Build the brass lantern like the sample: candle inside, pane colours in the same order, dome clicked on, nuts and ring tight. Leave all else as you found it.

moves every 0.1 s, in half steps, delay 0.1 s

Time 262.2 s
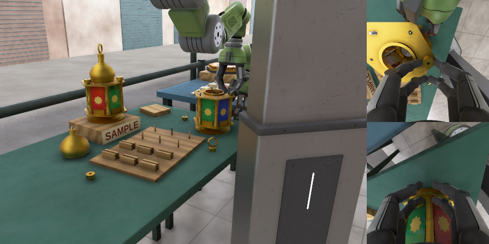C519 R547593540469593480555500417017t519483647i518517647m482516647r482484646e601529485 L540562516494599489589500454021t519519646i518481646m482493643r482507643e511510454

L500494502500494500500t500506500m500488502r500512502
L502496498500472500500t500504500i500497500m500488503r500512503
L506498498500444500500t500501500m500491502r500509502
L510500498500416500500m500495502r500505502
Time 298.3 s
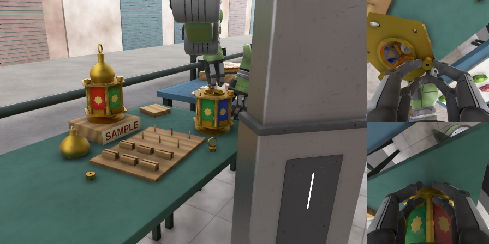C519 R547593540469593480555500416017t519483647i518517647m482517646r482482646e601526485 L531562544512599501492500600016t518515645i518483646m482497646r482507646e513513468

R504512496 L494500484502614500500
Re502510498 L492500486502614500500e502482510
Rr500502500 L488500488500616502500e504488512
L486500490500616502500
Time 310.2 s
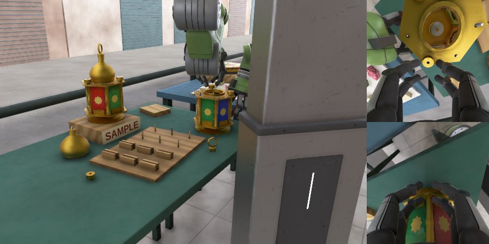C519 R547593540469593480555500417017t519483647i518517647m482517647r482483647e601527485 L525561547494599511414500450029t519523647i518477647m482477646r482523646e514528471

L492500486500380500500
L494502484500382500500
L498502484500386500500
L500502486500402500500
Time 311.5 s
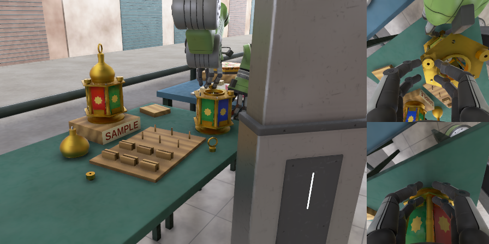C519 R547593540469593480555500417017t519483647i518517647m482517647r482484647e601527485 L523562542488599495540500408023t519519647i518480647m482479646r482520646e515523473

L498502504500526500500t499500500i500501500m500504501r500496501
Rr500500499 L498500506500554500500t500498499i500502499m500500501r500499500
L498500510500582500500t500485494i500519492m500517493r500483493
L500500512500600500500t500474487i500535481m500532482r500468482
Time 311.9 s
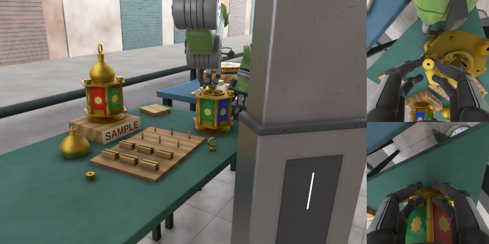C519 R547593540469593480555500416017t519483647i518517647m482517647r482483647e601527485 L523562543488599498521500402021t518519647i518482647m482483647r482517647e515523473

L502500514500608500500t500470484i500540476m500535478r500465478
Rr500500501 L506500514500610500500t500474487i500536480m500522487r500478487
L508500512502608500500t500476489i500534482m500519490r500481490
L510500510502608500500t500477490i500532484m500517491r500483491
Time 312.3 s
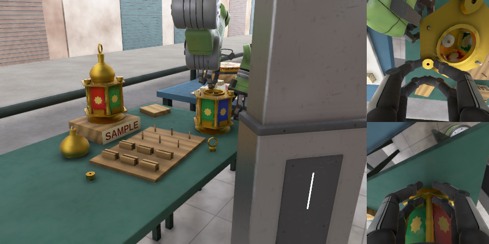C519 R547593540469593480555500417017t519483647i518517647m482516646r482484646e601527485 L523562546489599506447500415016t519516646i518484646m482495641r482505641e514524470

L512500508500610500500t500478490i500530485m500516492r500485492
Rm500505503 L514500504500610500500t500480491i500528487m500514493r500486493
L514500502500610500500t500482493i500526489m500511495r500489495
L514500498500610500500t500484494i500524490m500509496r500491496
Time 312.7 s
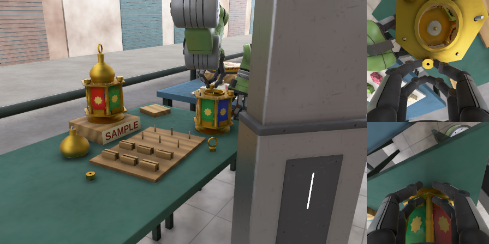C519 R547593540469593480555500417017t519483647i518517647m482517646r482484646e601527485 L526562548497599512402500479016t519516646i518483646m482494642r482505642e514523468

L514500496500610500500t500485494i500522490m500508496r500492496
Rr500499501 L514500494500610500500t500487495i500520492m500506498r500495498
L512500490500610500500t500489496i500517494m500503499r500497499
L510500488502610498500t500490496i500515494m500501499r500499499
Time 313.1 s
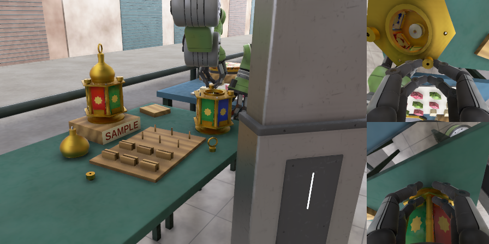C519 R547593540469593480555500417017t519483647i518517647m482516647r482484647e601527485 L529562547506599510417500556017t519516647i518483647m482494642r482505642e513521468

L508500486502608498500t500491497i500514495m500500499r500501500
Rm500505502r500498500 L504500486500608500500t500492497i500512496m500499500r500502500
L502500486500610500500
L498500486500610500500t500490496i500514495m500502500r500498500
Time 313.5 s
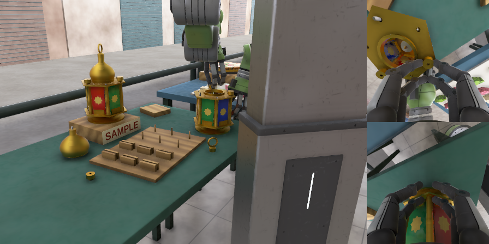C519 R547593540469593480555500417017t519483647i518517647m482516647r482484647e601527485 L531562544512599502483500599018t519517647i518483647m482492643r482507643e513517469

L496500486502610500500t500489496i500516494m500504499r500496499
L494502486502612500500t500488495i500517493r500495498
R502512496 L490500488500612500500t500489496i500516494m500503499r500497499
L488500490500610500500t500490497i500514495m500501500r500499500
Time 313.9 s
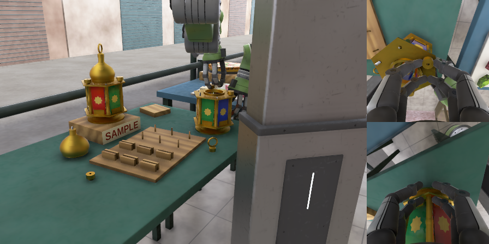C519 R547593540469593480555500417017t519483647i518517647m482516646r482484646e601527485 L530562541510599493560500580017t519516647i518483647m482493643r482506643e513511470

L486500494500610500500t500491497i500513496m500499500r500501500
Rm500506503 L486500496500606500500i500512496r500501500e502486504
Rr500498501 L488502498500592500500t500492498i500510497m500498501r500502501e502498502
L490502500500572500500t500493497i500509497m500497501r500503501e502504500
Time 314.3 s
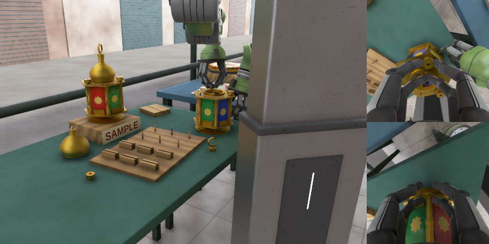C519 R547593540469593480555500417017t519483647i518517647m482516646r482484646e601527485 L527562539501599488599500513018t519517647i518483647m482492643r482507643e514506471

L494500500500540500500r500502501
L498502500500514500500t500494498m500497501r500502501
Lt500493498m500499500
hold
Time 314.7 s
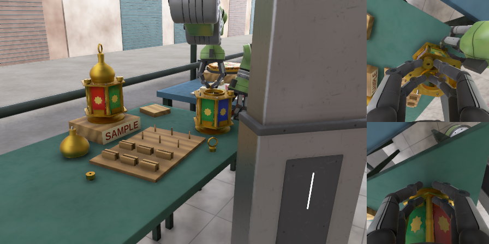C519 R547593540469593480555500417017t519483647i518517647m482516647r482483647e601527485 L526562539497599488598500479018t519517647i518483647m482490644r482510644e514506471

Lt500494498i500508497m500501499r500499499
L500500500t500498499i500503499m500501500r500499500
Rr500499501 L500498500t500501500i500499500m500499500r500501500
L500496500t500502500i500499500m500498501r500502500
L500494500500496500500t500502500i500498500m500497501r500503500
Rm500506502 L504494498500472500500t500502500i500498500m500496501r500503501
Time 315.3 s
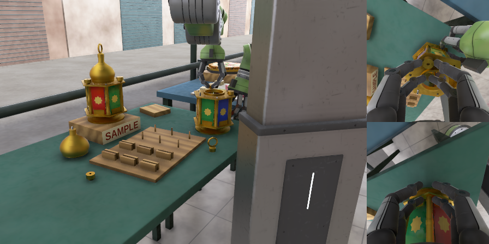C519 R547593540469593480555500417017t519483647i518517647m482517647r482483647e601527485 L526562539497599488598500479021t519519647i518481647m482489644r482510644e514506471

L508498498500444500500t500505500i500495500m500493501r500508501
L512500500500414500500t500504500i500496500m500492501r500509502
Rr500499500 L514500504500396500500t500502499m500493501r500508501
L514498506500386500500m500495501r500505501
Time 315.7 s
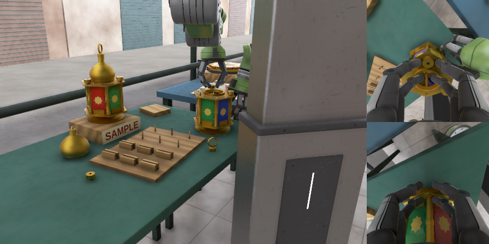C519 R547593540469593480555500417017t519483647i518517647m482517647r482484647e601527485 L528562539502599488599500517030t519523647i518477647m482483645r482517645e514508471

L512498508500384500500r500503501
L510500510500386500500m500498501
L508500512500386500500
L504500514498384500500r500501500
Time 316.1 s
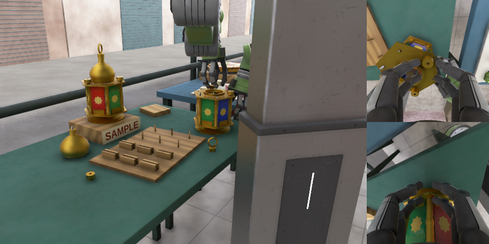C519 R547593540469593480555500417017t519483647i518517647m482517646r482484646e601527485 L531562541510599494553500585030t519523646i518476647m482478646r482522647e513516471

L502500514498384500500i500501500
L498500512500384500500
Rm500505503 L496500512500384500500
L492500512500384500500
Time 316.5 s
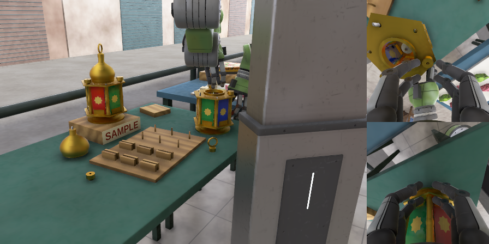C519 R547593540469593480555500417017t519483647i518517647m482517646r482484646e601527485 L531562545511599503472500596030t519523646i518477647m482477647r482523647e513522470

L490500510500384500500
Rr500499501 L488498508500386500500
L486500506498384500500
L486500502498384500500
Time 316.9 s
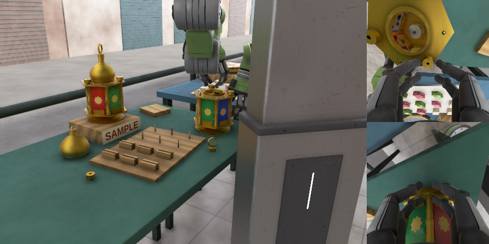C519 R547593540469593480555500417017t519483647i518517647m482517646r482483647e601527485 L529561547505599512409500542030t519523646i518477647m482477647r482523647e513527469

L486500500500384500500
L486500496500386500500
L486500492500386500500
L488500490500384500500
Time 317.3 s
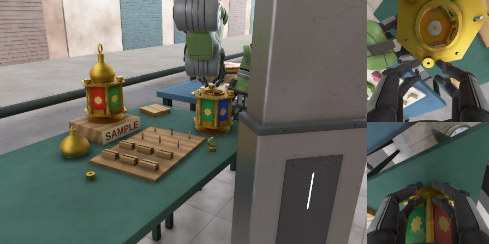C519 R547593540469593480555500417017t519483647i518517647m482517647r482483647e601527485 L525562547495599511408500460030t519523646i518477647m482477647r482523647e514529471

L490500488498384500500
L494500486498384500500
L496502486500388500500
Rr500499500 L498502486500404500500
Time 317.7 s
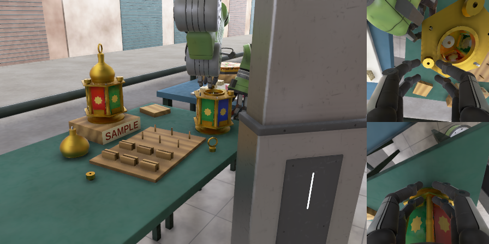C519 R547593540469593480555500417017t519483647i518517647m482517647r482483647e601527485 L523562545488599504470500405030t519523646i518477647m482477647r482523647e515528473

L500502488500426500500
L500500492500458500500
hold
Lt500500501
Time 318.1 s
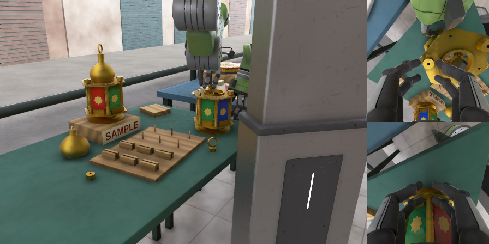C519 R547593540469593480555500417017t519483647i518517647m482516647r482483647e601527485 L523562543488599497524500403029t519523646i518477647m482477647r482523647e515524473

L500500500
Lt500498501i500504500m500503500r500497500
Lt500495500i500506500m500505500r500495500
L500502498t500494500m500506500r500495500
L500504500t500495500i500505500m500506500r500495500
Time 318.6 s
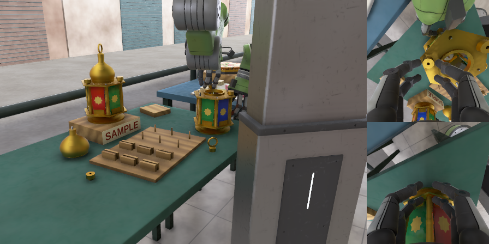C519 R547593540469593480555500417017t519483647i518517647m482516647r482483647e601527485 L523562542488599497525500403024t519521647i518480647m482479647r482521647e515524473

L500502500500504500500t500493498i500511496m500510497r500491497
L498502502500526500500t500480491i500529486m500526487r500474487
L498502506500552500500t500471484i500539476m500535477r500464478
L500500510500580500500t500477488i500533482m500522487r500477487
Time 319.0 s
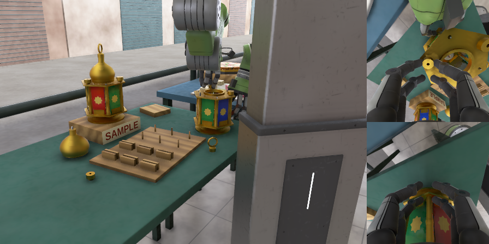C519 R547593540469593480555500417017t519483647i518517647m482516647r482483647e601527485 L523562543488599498517500402017t519517647i518483647m482492643r482509643e515525473

L502500512500598500500t500478490i500531484m500517491r500483491
L504500512502606500500t500480491i500529486m500515493r500484493
Rm500506502r500501500 L508500512502606500500m500515493r500485493
L510500510500606500500t499481492i500528487m500514493r500486493
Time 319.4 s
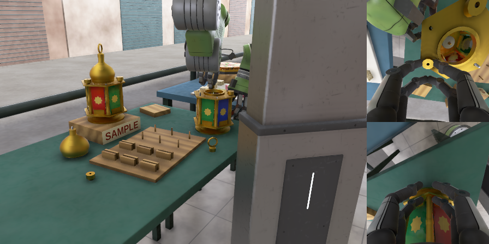C519 R547593540469593480555500417017t519483647i518517647m482516647r482483647e601527485 L523562545489599506453500412016t519516646i518484646m482495642r482506642e514525471

L512500508500606500500t499483493i500526488m500512494r500488494
L512500506502608500500t499484494i500524490m500511495r500490495
R504510494 L514500502502608500500t500485494i500522491m500509496r500491496
L514500500500606500500t500486495i500521492m500508497r500493497
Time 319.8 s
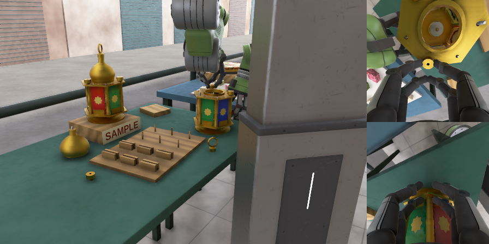C519 R547593540469593480555500417017t519483647i518517647m482517646r482484647e601527485 L526562548497599512404500472016t518516646i518484646m482495642r482506642e514525469

R504512496 L514500498500606500500t500487496i500519493m500506498r500494498
L514500494500608500500t500489496i500517493m500505498r500496498
L512500492502608500500t500490496i500515494m500503498r500498499
Rm500505503 L510500490502608498500t500492497i500512496m500499500r500501500
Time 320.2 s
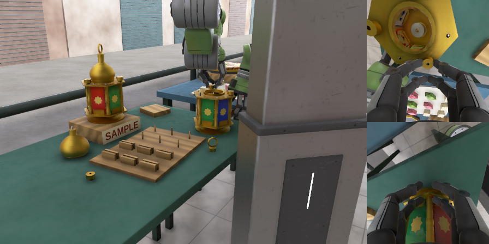C519 R547593540469593480555500417017t519483647i518517647m482517646r482484647e601527485 L529562547506599510412500548017t519516647i518483647m482494643r482506643e513523468

L508500488500608498500t500494498i500510497m500497501r500503501
L506500486500606500500t500495498i500509497m500496501r500503501
L504500486502606500500m500498501
L500500486502608500500t500493497i500510496m500500501r500500501
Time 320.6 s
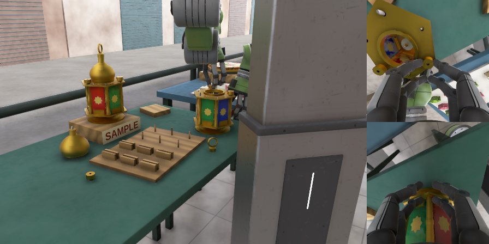C519 R547593540469593480555500417017t519483647i518517647m482517647r482483647e601527485 L531562545512599503472500596018t519517647i518483647m482492644r482509644e513519469

L498500486500606500500t499491497i500514495m500504499r500496499
L496500488500590500500t499489496i500517494m500507497r500493497
L496500490500570500500i500516494
L498500494502540500500t500491497i500514495m500502499r500498499
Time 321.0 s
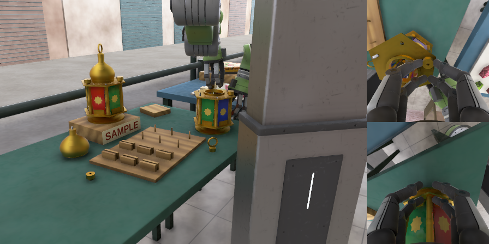C519 R547593540469593480555500417017t519483647i518517647m482517647r482483647e601527485 L531562542511599494544500590017t518517647i518483647m482493644r482507643e513514470

Li500512496m500501500r500499500
L500500500500502500500t500492497m500499500r500501500
Li500511496
Lt500493497i500510496m500499500r500501500
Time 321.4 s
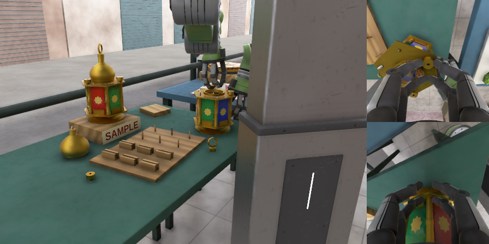C519 R547593540469593480555500417017t519483647i518517647m482517647r482483647e601527485 L530562541510599493559500581017t519517647i518483647m482493644r482507643e513512470

Li500511496
Lt500491497i500513495m500502499r500498499
Lt500488496i500517494m500506498r500494498
L500502500t500486495i500520492m500509496r500491496
Lr500493497
Lt499488496i500517493m500505498r500495498
Lt499490496i500515494m500503499r500498499
Lt500491497i500513496m500501500r500499500
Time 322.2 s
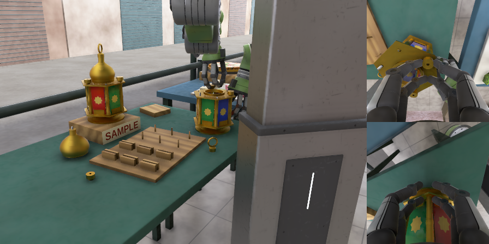C519 R547593540469593480555500417017t519483647i518517647m482516647r482483647e601527485 L530563541510599493559500581017t519516647i518483647m482494643r482506643e513512470

L500500500t500496499i500507498r500499500
Lt501500500i500501500m500501500r500499500
L500498500t500501500i500499500m500500499r500500499
Rm500506502 Lt500501500i500499500m500499500r500501500
L500498500t500502500i500498500m500498500r500502500
L500496500t500502500i500498500m500497500r500503500
Lt500505499i500495499m500489501r500510501
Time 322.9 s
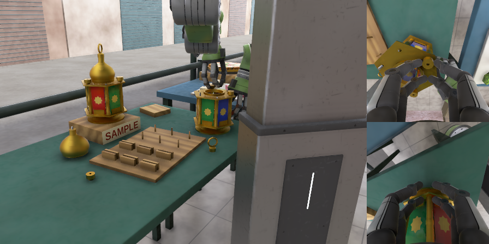C519 R547593540469593480555500417017t519483647i518517647m482517646r482484647e601527485 L530562541510599493559500581022t519519647i518481647m482492643r482509643e513512471

L502496498t500503499i500496499m500488502r500511502
L502496500500486500500m500489503r500511503
Rr500499500 L504496504500458500500i500499500m500493502
Rm500505503 L504498508500430500500r500504501
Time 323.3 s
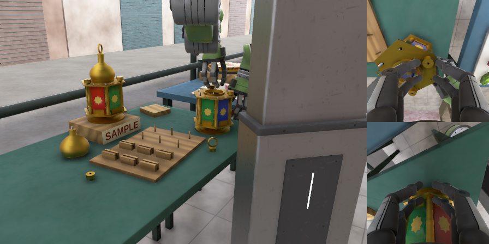C519 R547593540469593480555500416017t519483647i518517647m482517646r482484646e601527485 L530561541510599493553500585030t519523646i518477646m482480646r482520646e513512470

L504500512500406500500
L502502514500392500500m500498500
L500502514498388500500
R502512496 L496502512498386500500
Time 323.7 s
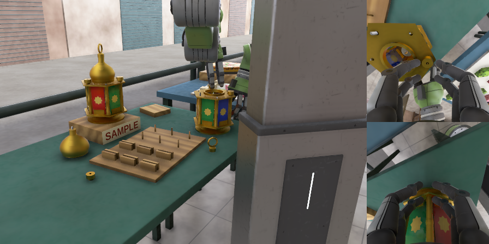C519 R547593540469593480555500417017t519483647i518517647m482516646r482483646e601527485 L531561544512599502485500599030t519523646i518477646m482477646r482522646e513518470

L494500512500386500500
L492502510500396500500
L492502508500416500500
L494502504500444500500
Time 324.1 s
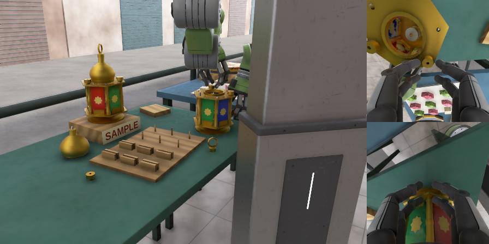C519 R547593540469593480555500417017t519483647i518517647m482516647r482483646e601527485 L529562547508599510420500560030t519523646i518477646m482477646r482522646e513523469

L498500502500474500500
hold
hold
L500500498500500500500t500498500i500502500m500502500r500498500
L498502498t500493500i500508500m500508500r500493500
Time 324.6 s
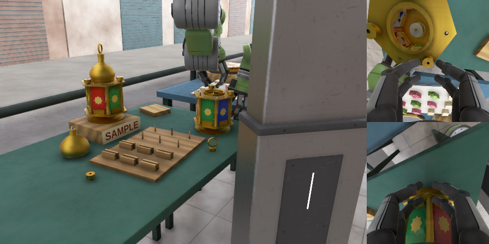C519 R547593540469593480555500417017t519483647i518517647m482516647r482483646e601527485 L529562548506599511410500545030t519523646i518477646m482477646r482522646e513524469

Lt500489500i500512500m500511500r500489500
L500502500t500498500i500505499m500504499r500496499
Lt500488494i500521491m500518492r500482492
L502502500500504500500t500475486i500538477m500533480r500467480
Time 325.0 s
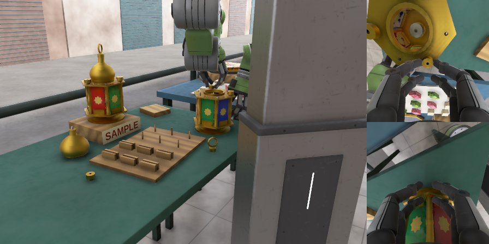C519 R547593540469593480555500417017t519483647i518517647m482516646r482483646e601527485 L529562548506599511410500544020t519518647i518481647m482485646r482514646e513524469

L502502498500524500500t500467479i500546467m500540471r500461471
L504500496500546500500t500468481i500544469m500531478r500469478
L506498494500556500500t499467481i500546469m500532477r500468477
L506498494500556500500i500546468
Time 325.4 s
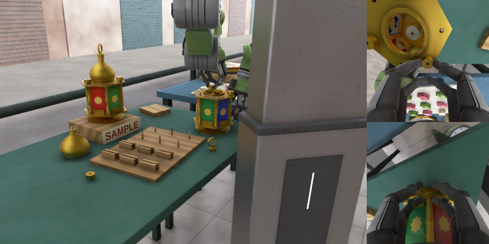C519 R547593540469593480555500417017t519483647i518517647m482517647r482483646e601527485 L530563547508599509423500563015t519515645i518483645m482495641r482504640e513524469

L504498494500548500500
L502498494500540500500
L502498496500534500500
L502498496500532500500
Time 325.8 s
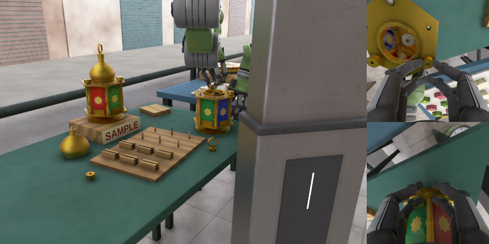C519 R547593540469593480555500417017t519483647i518517647m482517647r482483646e601527485 L531563546511599506448500585015t518515645i518483645m482495641r482504641e513522469

L502498496500532500500
L502498494502534500500
L502498494502534500500
L500498496500534500500
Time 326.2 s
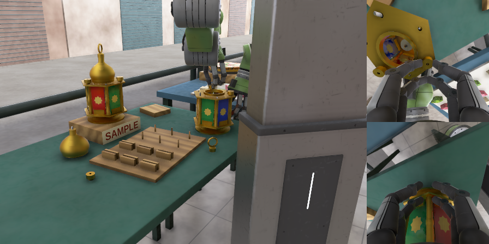C519 R547593540469593480555500417017t519483647i518517647m482517647r482483646e601527485 L531563545512599504470500595015t519515645i518483645m482495641r482504641e513521469

L500498496500534500500
L500498496500530500500
L500498496500520500500
hold
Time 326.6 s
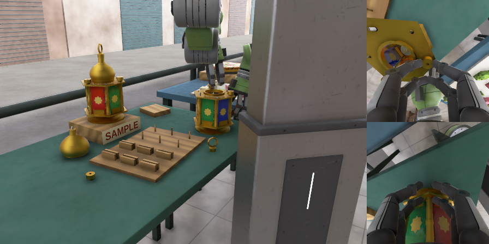C519 R547593540469593480555500417017t519483647i518517647m482516647r482483646e601527485 L531563544513599501492500600015t519515645i518483645m482495641r482504641e513519470

Rm500506503
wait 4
L498496498
hold
hold
L500498496500514500500
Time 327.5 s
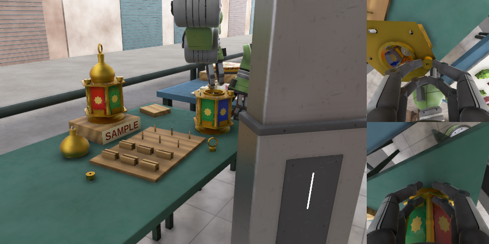C519 R547593540469593479555500417017t519483647i518517647m482517647r482483646e601527485 L531563544513599500493501600015t519515645i518483645m482495641r482504641e513519470

L500498496500528500500
L498496494500534500500
L498496494502532500500
L498498496502520502500
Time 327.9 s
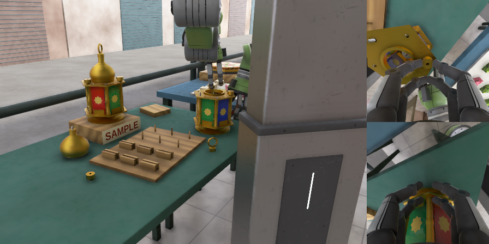C519 R547593540469593480555500417017t519483647i518517647m482517647r482483646e601527485 L531563543513599498512501599015t519515645i518484645m482495641r482504641e513518470

L498498498500508502500
hold
hold
L498496498500514500500
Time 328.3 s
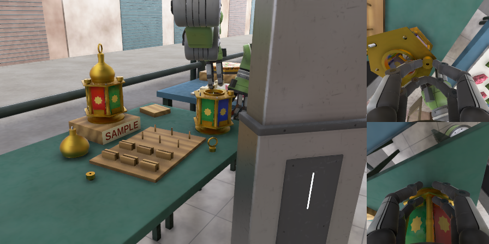C519 R547593540469593480555500417017t519483647i518517647m482517647r482483646e601527485 L531563543512599497518501598015t519515645i518484645m482495641r482504641e513517470

L498496496500528500500
L498498494502534500500
L498498494502532500500
L498496496500520500500
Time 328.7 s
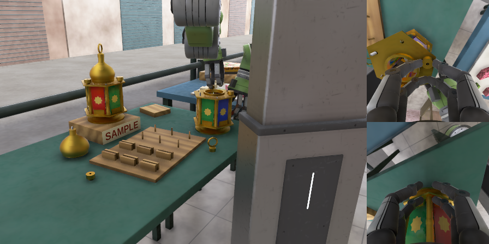C519 R547593540469593480555500417017t519483647i518517647m482517647r482483646e601527485 L531563542512599495535500594015t519515645i518484645m482495641r482504641e513516470

hold
L498498500
hold
L498498498502504502500
L498498498502514502500
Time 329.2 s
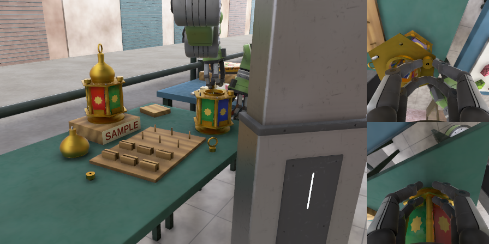C519 R547593540469593480555500417017t519483647i518517647m482516647r482483646e601527485 L531563542512599494541500591015t519515645i518484645m482495641r482504641e513515471

L496498496500526500500
L496496496500534500500
L496498496500534500500
L496498498500522500500
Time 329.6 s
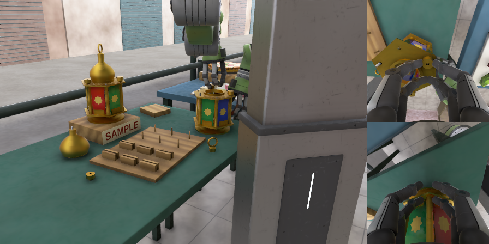C519 R547593540469593480555500417017t519483647i518517647m482517647r482483646e601527485 L531563541510599492557500582015t519515645i518484645m482495641r482504641e513514471

hold
hold
L498498498502514502500
L496498496502528502500
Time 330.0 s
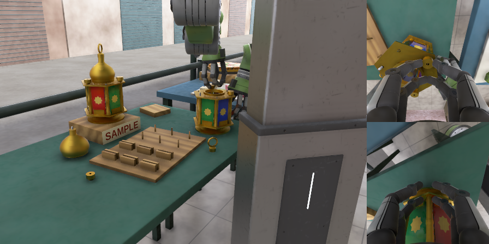C519 R547593540469593480555500417017t519483647i518517647m482516647r482483646e601527485 L530563541510599492562500578015t519515645i518484645m482495641r482504641e513513471

L494498496500534500500
L494498498500534500500
L496496498500522500500
hold
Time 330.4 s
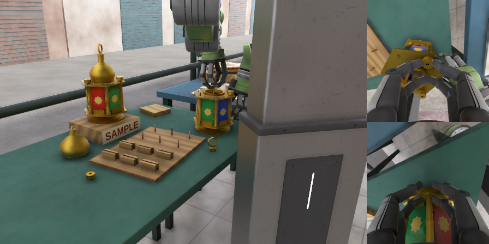C519 R547593540469593480555500417017t519483647i518517647m482516647r482483646e601527485 L530563540508599490578500563015t520515645i518484645m482495641r482504641e513511471

L498498500
hold
L498498500502504502500
L498498498502514502500
L496498498502526500500
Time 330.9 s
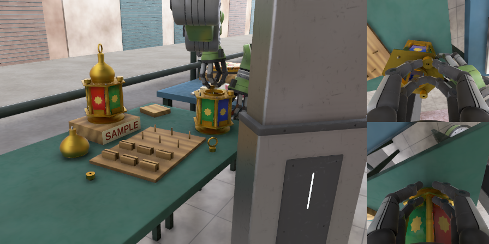C519 R547593540469593480555500417017t519483647i518517647m482516647r482483646e601527485 L530563540507599490579501562015t520515645i518484645m482495641r482504641e513511471

Rm500507502 L494498498500532500500
L494498498500530500500
L496498500500520500500
L498498500
